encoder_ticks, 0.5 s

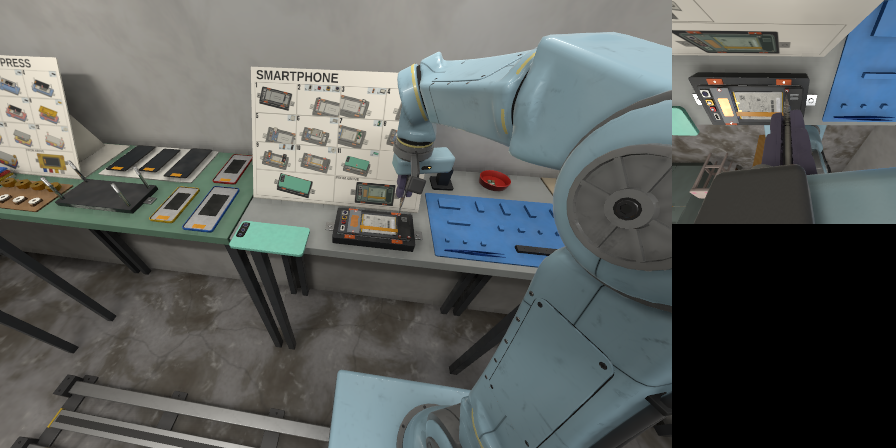R joints -21 6 -5 101 -25 86 -22, 447 116 99, 1 -1 -100, 23 -97 1, 7. Torso joints 258. Base. Head 8 46. Camera 19 196 426, 69 10 -72, 14 -99 0
1804,2118,1991,3194,1763,3029,1800,7,258,0,0,2048,2140,2571

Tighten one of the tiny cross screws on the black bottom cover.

1768,2130,1949,3190,1764,3031,2440,0,257,0,0,2048,2139,2571
